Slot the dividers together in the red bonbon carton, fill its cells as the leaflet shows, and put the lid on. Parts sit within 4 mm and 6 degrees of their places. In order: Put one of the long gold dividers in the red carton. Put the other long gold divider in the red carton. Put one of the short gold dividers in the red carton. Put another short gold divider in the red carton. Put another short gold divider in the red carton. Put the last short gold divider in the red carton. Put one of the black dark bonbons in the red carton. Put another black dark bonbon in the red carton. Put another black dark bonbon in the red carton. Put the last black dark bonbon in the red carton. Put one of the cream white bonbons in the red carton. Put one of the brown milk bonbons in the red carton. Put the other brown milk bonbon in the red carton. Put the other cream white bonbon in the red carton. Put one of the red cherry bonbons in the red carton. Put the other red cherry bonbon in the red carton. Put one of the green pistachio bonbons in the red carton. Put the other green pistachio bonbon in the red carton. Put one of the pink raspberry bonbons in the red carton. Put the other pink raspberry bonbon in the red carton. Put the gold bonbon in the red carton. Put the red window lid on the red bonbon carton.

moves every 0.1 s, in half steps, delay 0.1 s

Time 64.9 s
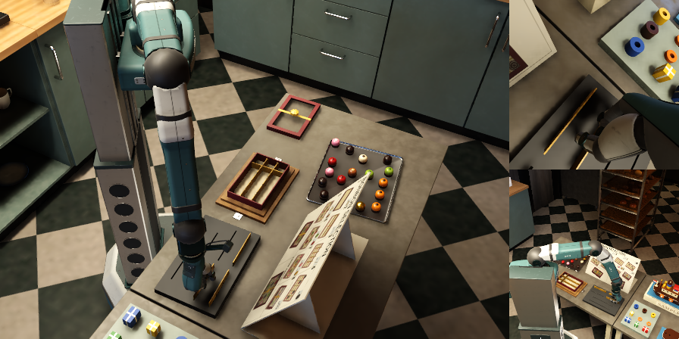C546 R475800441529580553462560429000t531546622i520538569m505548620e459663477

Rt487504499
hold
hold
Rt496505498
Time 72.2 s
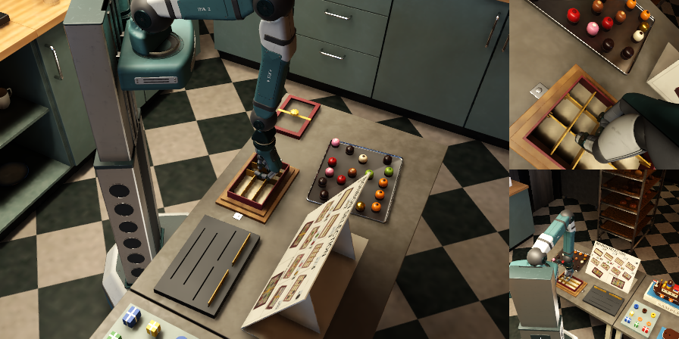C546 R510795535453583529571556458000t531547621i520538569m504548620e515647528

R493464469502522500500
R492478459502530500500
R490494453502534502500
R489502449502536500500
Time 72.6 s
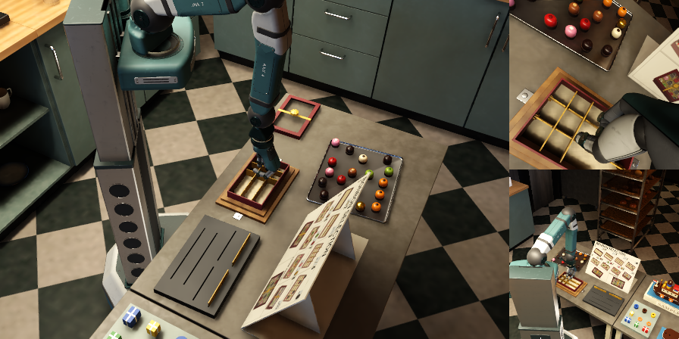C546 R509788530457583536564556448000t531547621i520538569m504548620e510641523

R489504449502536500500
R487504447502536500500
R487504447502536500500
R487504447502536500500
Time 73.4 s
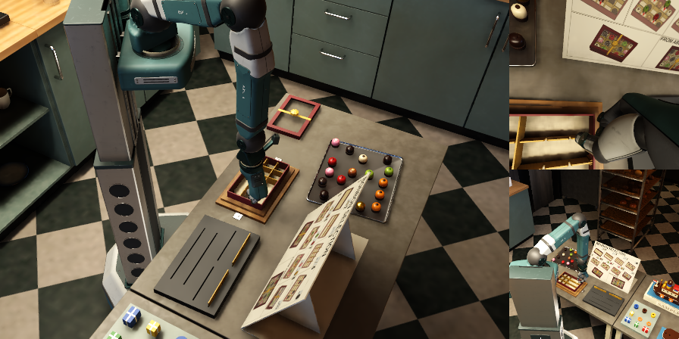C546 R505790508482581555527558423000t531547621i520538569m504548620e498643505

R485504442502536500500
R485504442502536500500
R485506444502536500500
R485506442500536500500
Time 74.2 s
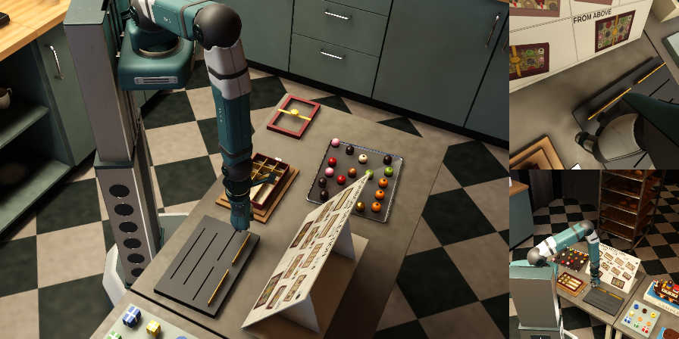C546 R501792484512580558486559421000t531547621i520538569m504548620e484647492

R485504442500534500500
R488504453500528500500
R493504467500518500500
R498502484500508500500
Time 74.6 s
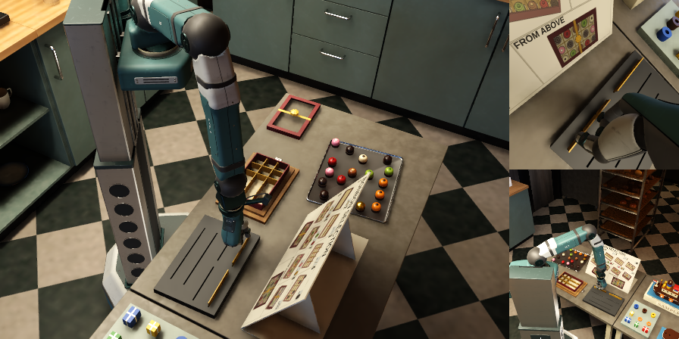C546 R498793470527580554464560429000t531547621i520538569m504548620e479649488

R499500494
hold
R500500500500500500500
R500502502
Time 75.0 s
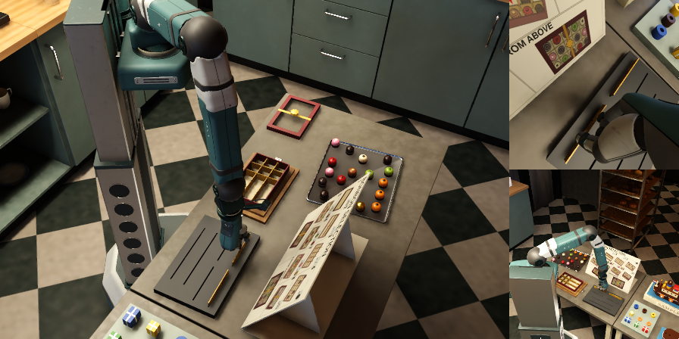C546 R498793467529580553462560430000t531547621i520538569m504548620e478650487

R502518502
R506534501
R508534499
R508524497
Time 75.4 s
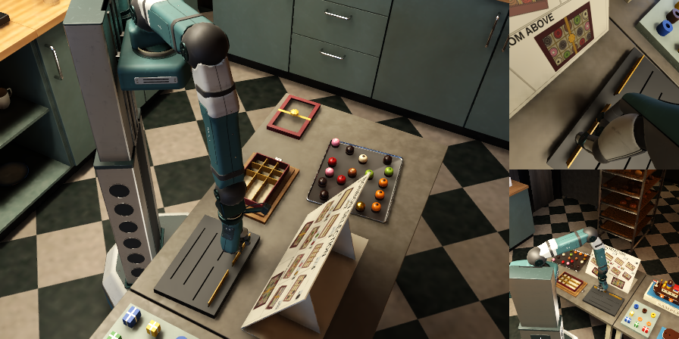C546 R499798468529580553462560430000t531547621i520538569m504548620e479654486

R506512499
R502504500
hold
hold
Rt488504499
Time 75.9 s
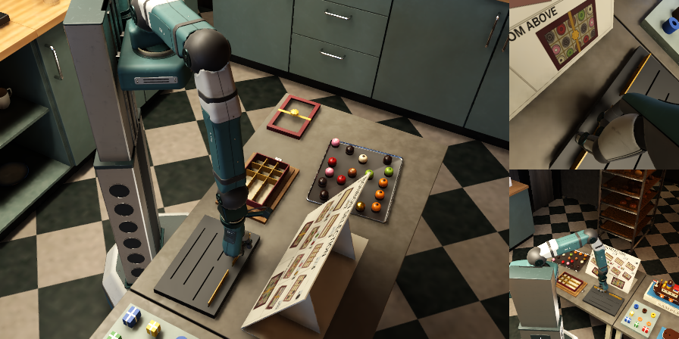C546 R500800467529580553462560430000t531547621i520538569m504548620e480657486

Rt487504499
hold
hold
Rt496504498
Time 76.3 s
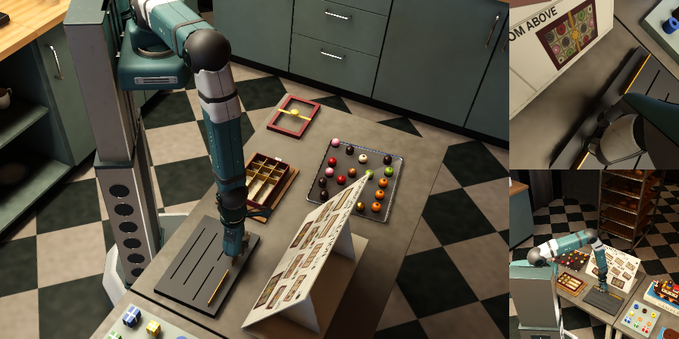C546 R500800467529580553462560430000t520548621i520538569m504548620e480657486

Rt495506498m501500500
Rt494508497
Rt493508497
Rt492508496m500499499
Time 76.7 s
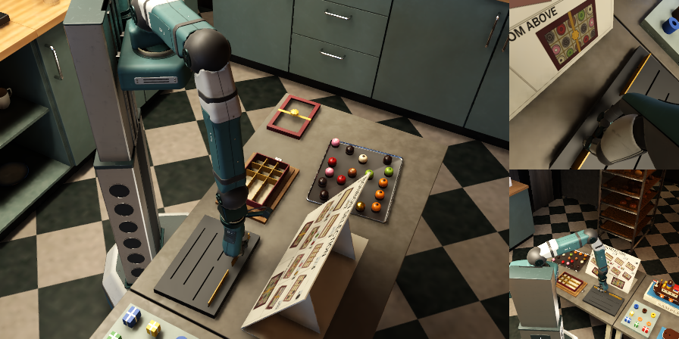C546 R500800467529580553462560430000t518549621i520538569m505548620e480657486

R498500500t491508496
hold
hold
R500488500
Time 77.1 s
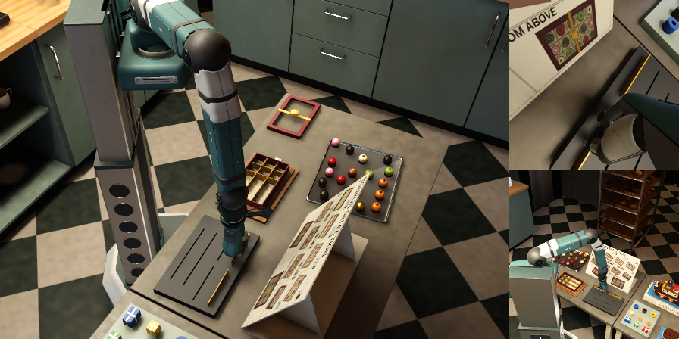C546 R500800467529580553461560430000t518550621i520539569m505549620e479657486

R500470500
R500444504500496500500
R501430512500492500500
R507448533498478500500
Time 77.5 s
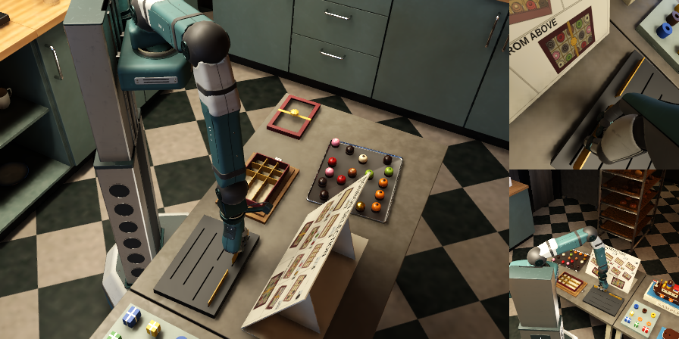C546 R500796467529580553462560430000t517550621i520539569m505549620e479651487

R511478551498466500500
R511494559498462500500
R509498559498462500500
R509500557498462500500
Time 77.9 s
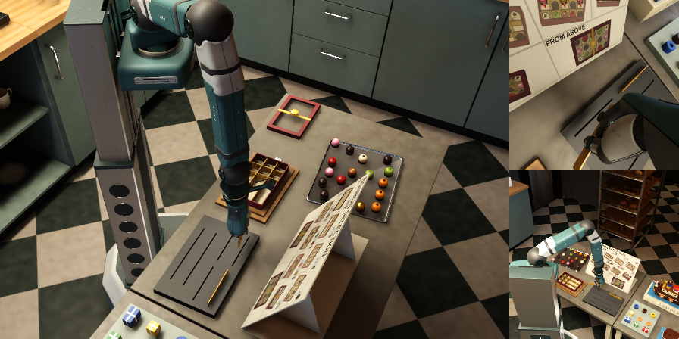C546 R501787477518581556478559422000t517550621i520539569m505549620e482643492

R509500557498462500500
R511500555498462500500
R511500555498462500500
R509500555498462500500
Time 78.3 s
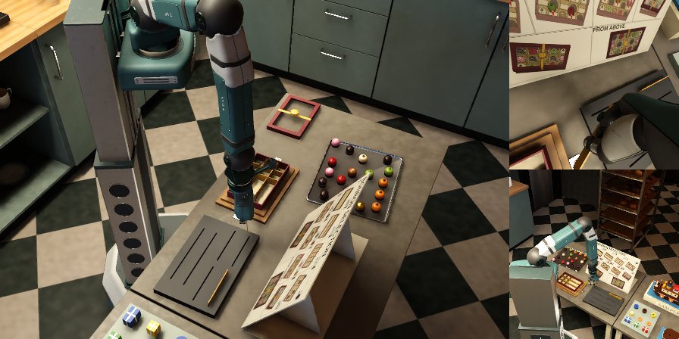C546 R502787489502582558502558418000t517550621i520539569m505549620e487641497

R509500555498462500500
R509500553498462500500
R509500553498462500500
R509500553498462500500
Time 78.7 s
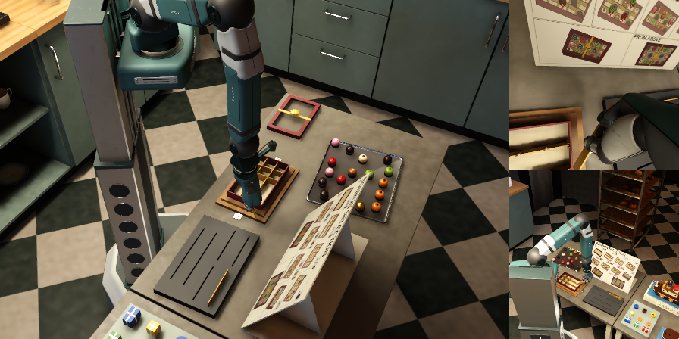C546 R503787501485583554525556421000t517550621i520539569m505549620e493640502

R509500551498462500500
R509500551498462500500
R509500551498462500500
R507500551498462500500
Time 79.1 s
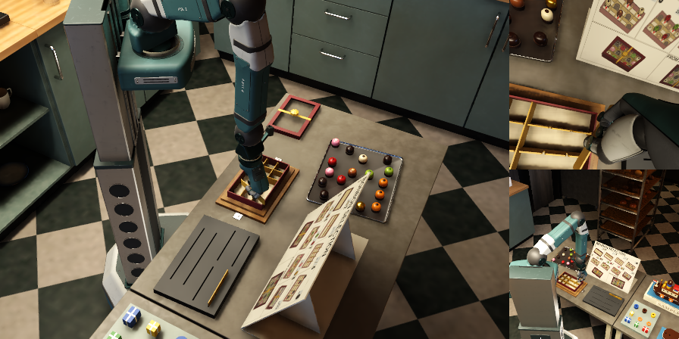C546 R504787510473583548544555429000t517550621i520539569m505549620e499639509

R507498549498462500500
R507498549498462500500
R508502547498464500500
R505508535498472498500
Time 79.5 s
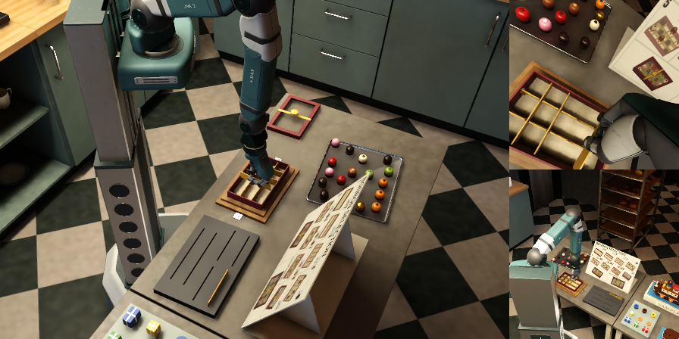C546 R505787521460584536563554444000t517550621i520539569m505549620e505639517

R502514522498482500500
R501510510
hold
hold
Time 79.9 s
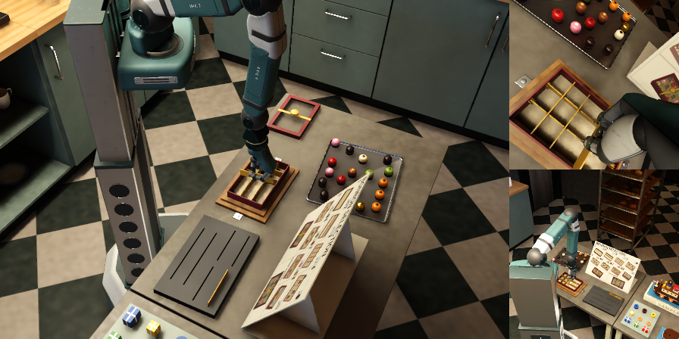C546 R506789527455585527573553456000t517550621i520539569m505549620e509641521

R502508502500506500500
R502514504502512500500
R502514504
R500510502500504498500
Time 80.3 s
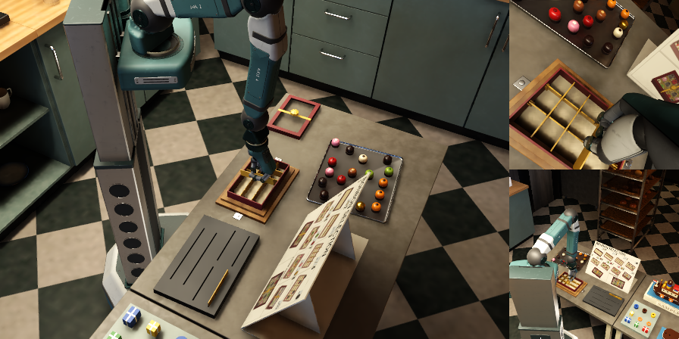C546 R506790527456585530571553453000t517550621i520539569m505549620e509642520

R498506500
R496504500500500500500
R498506500
R498506500
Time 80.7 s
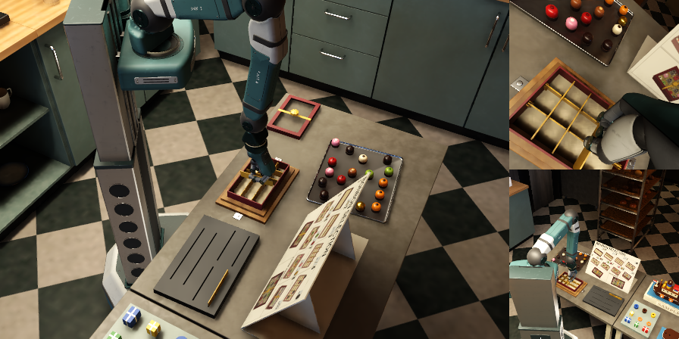C546 R506792528457585531570553452000t517550621i520539569m505549620e510644520

R500506500502500504500
R502508500505500507500
R502510498505500509500
R504510496505500509500
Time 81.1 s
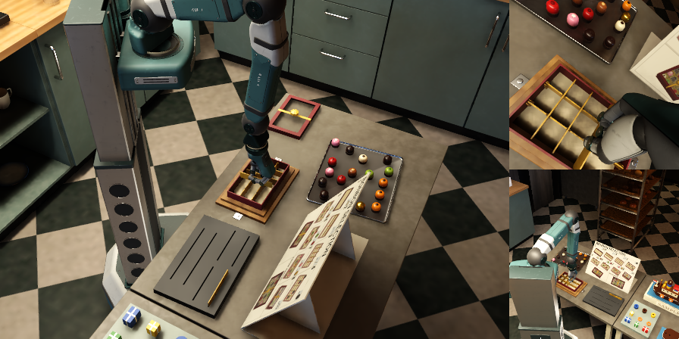C546 R506793528455584532569555453000t517550621i520539569m505549620e510646520

R502510496503500506500
R500510496502500504500
R500506498
R500502500
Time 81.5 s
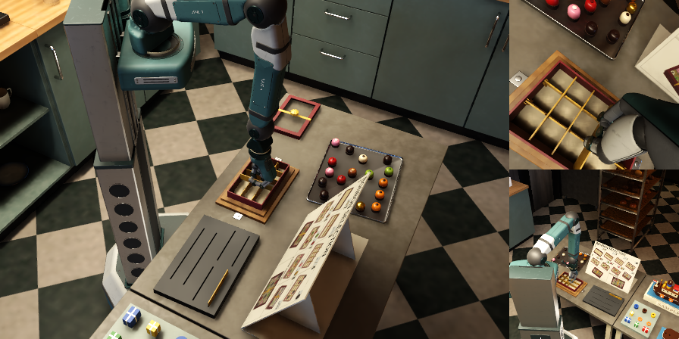C546 R506796527450580534566560455000t517550621i520539569m505549620e511648519

hold
hold
Rt507497501
Rt508496501m500498500
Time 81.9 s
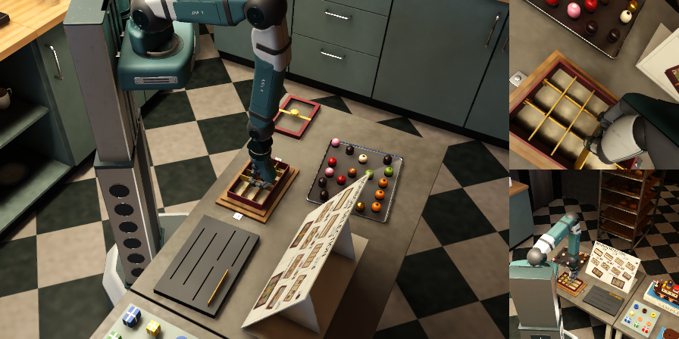C546 R506796527450580534566560455000t517550621i520539569m505549620e511648519

Rt508495501m499497500
Rt507498500
Rt507500499m499500500
Rt506502499m501501500
